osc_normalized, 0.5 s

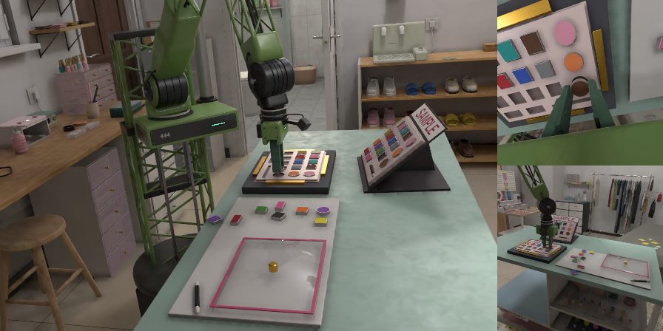R 767 70 43, 0 0 -100, 77 -63 0, 28. Base. Camera 1817 -479 495, -86 38 -34, 43 90 -10

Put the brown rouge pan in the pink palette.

[-0.007, -0.006, -0.079, 0.000, 0.000, 0.000, 1.00, 0.000, 0.000, 0.000]
